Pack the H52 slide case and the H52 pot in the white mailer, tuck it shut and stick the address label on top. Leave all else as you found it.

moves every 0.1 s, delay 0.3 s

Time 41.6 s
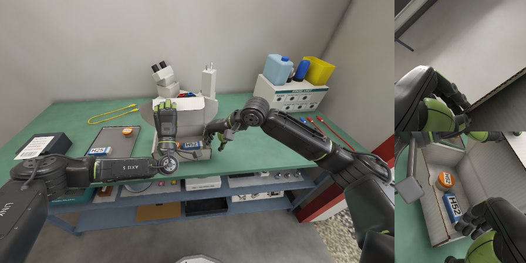C543 R519608350500600501423499564039t515520624i521574625m504574625r488575622l473577609e600582298 L479579371494503600495600497001t516463624i522447626m505447625r488449622l473447609e411580297

L499493498493500500500t500500499i500501500m500501500r500501500
L499488497493500499500t500502500i500498500m500498500r500498500l500498500
R500499499499501501500m500501501 L499485496493500498500t500501500i500499500m500498500r500499500l500499500
R504493498498505506500 L497485491495500496500t500503501i500497500m500497500r500497500l500497500
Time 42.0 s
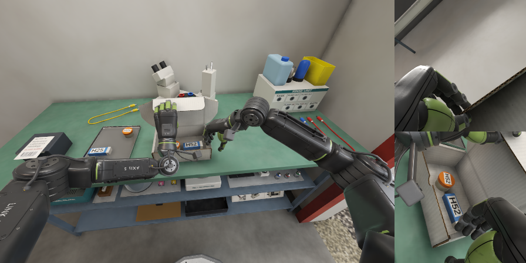C543 R519608350500600501423499564039t515520624i521574625m504574625r488575622l473577609e600582298 L479579371494503600495600496001t516462624i522446626m504447625r488449623l473446609e411580297

R509485498498510512500 L494487484497501493500t500501500i500499500m500499500r501500500l500499500
R512479499498514517500m500499500 L491488478499503489500t500511500i500487499m500488500r501485500l499487500e487498493
R513477501497517520500 L487490474500504486500t500504500i500493499m500494500r501490499l500492500e486500491
R513479506496517521500 L482494477498505483500t500508500i499489499m500489500r500489499l499488500
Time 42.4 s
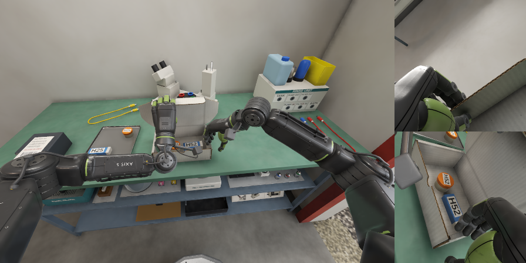C543 R519608349496600499425497566039t515520624i521574625m504575626r488575622l473577609e601582296 L478574369495512599498599487005t516464624i522444626m504444625r487446623l473445609e408577296

R513482511496517521500 L477498482495506481500t499505500r499494499l500493500
R512485516497518522500 L471501487493506479500i499496500
R512488519497518522500 L468503490492506477500e472500475
R512490521497518521500 L466505493491507476500e471496472
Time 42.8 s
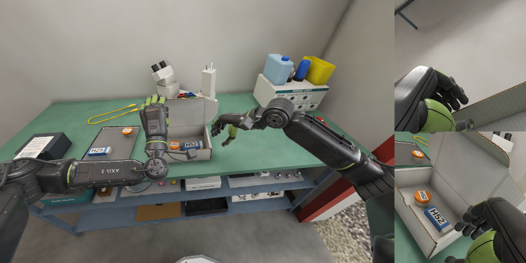C543 R524598350468595500446481582039t515520624i521574625m504574626r488575622l473577609e610583288 L473570359503516599517597484020t516471624i522435625m504436625r488435622l473434609e401577291

R511490522497518521500 L466505496490508477500e471494469
R510491521497517522500 L466507501490507477500e471493468
R511491521497517521500 L466508505491507476500e476490470
R511491522497518521500 L467510512491507476500e480491472
